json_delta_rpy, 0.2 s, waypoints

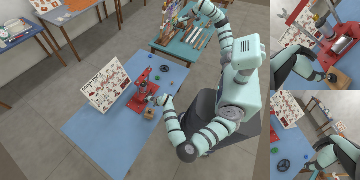R 499 -308 462, 0 0 -100, 100 5 0, 46, tips 12 10 105, 18 68 105, 3 69 105. L 528 207 175, 4 -1 -100, -97 24 -4, 46, tips 13 -10 104, 18 -69 105, 4 -69 105. Base. Camera 425 638 1019, 25 -49 -83, -92 -39 -5

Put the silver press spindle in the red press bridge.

{"right": {"position": {"x": 0.1, "y": 0.1, "z": -0.1}, "rotation": {"roll": -0.1, "pitch": 0.0, "yaw": 0.0}, "thumb": {"thumb_x": 0.0, "thumb_y": 0.2, "thumb_z": 0.0}, "index": {"index_x": -0.1, "index_y": -0.2, "index_z": -0.1}, "middle": {"middle_x": 0.1, "middle_y": -0.5, "middle_z": 0.7}}, "left": {"position": {"x": -5.7, "y": 15.7, "z": -33.5}, "rotation": {"roll": 0.4, "pitch": 2.1, "yaw": 1.5}, "grip": 0.58, "thumb": {"thumb_x": 0.2, "thumb_y": -0.1, "thumb_z": -0.2}, "index": {"index_x": 0.0, "index_y": -0.6, "index_z": 0.0}, "middle": {"middle_x": 0.0, "middle_y": -0.1, "middle_z": 0.0}}, "base": {"forward": -0.1, "left": 0.0, "turn_left": 0.0}}
